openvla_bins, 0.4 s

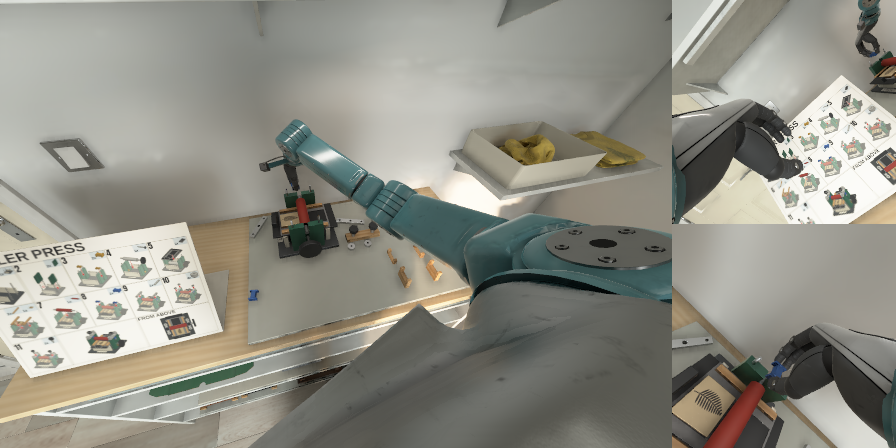R -133 -131 725, 4 67 74, -32 -69 65, 22, tips 16 29 124, 24 66 125, 7 67 126. L -484 154 292, -9 26 96, 17 96 -24, 40, tips 15 -19 124, 24 -75 125, 6 -74 125. Base. Head -36 47. Camera 1503, 0 -68 -73

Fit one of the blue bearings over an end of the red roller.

132 135 144 127 136 136 19 128 128 128 128 128 128 128 128 128 128 128 128 128 128 128 106 128 128 128 128 128 128 128 128 128 128 128 128 128 128
